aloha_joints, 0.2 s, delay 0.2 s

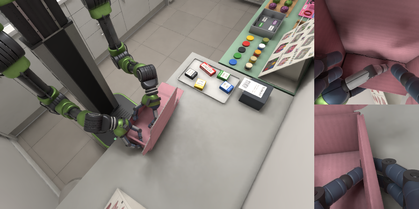R joints -8 -8 121 38 -67 70, 564 -102 31, 80 2 -60, 9 -99 10, 4, tips 0 -11 143, 12 10 147, -12 10 146. L joints -13 2 120 17 -71 -135, 512 -11 59, 5 -72 -69, 98 17 -11, 64, tips 0 41 146, 12 -40 146, -12 -40 147. Torso joints 556. Base. Camera 850 -193 844, -38 33 -87, 76 64 -9
[-0.234, 0.030, 2.094, 0.297, -1.238, -2.358, 0.51, 0.000, 0.041, 0.146, 0.012, -0.040, 0.146, -0.012, -0.040, 0.147, -0.144, -0.143, 2.119, 0.659, -1.173, 1.224, 0.03, 0.000, -0.011, 0.143, 0.012, 0.010, 0.147, -0.012, 0.010, 0.146, 0.556, 0.000, 0.000, 0.000]

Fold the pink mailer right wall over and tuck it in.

[-0.238, 0.023, 2.098, 0.294, -1.234, -2.355, 0.53, 0.000, 0.041, 0.146, 0.012, -0.043, 0.146, -0.012, -0.040, 0.147, -0.119, -0.153, 2.104, 0.726, -1.145, 1.196, 0.00, 0.000, -0.004, 0.140, 0.012, -0.002, 0.141, -0.012, 0.004, 0.143, 0.556, 0.000, 0.000, 0.000]
